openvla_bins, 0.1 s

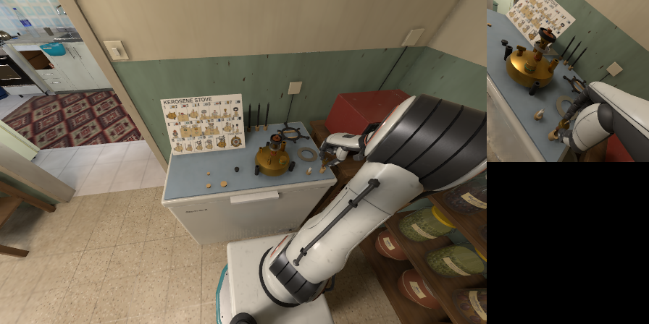R 408 -9 799, -1 61 79, -48 -70 53, 10, tips 22 44 176, 23 87 178, 9 64 89, -14 60 79, -31 60 73. Base. Head -8 50. Camera 708, 0 -64 -77

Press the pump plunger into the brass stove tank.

114 117 124 128 128 128 0 128 128 128 128 128 128 128 128 128 128 128 128 128 128 128 128 128 128 128 128
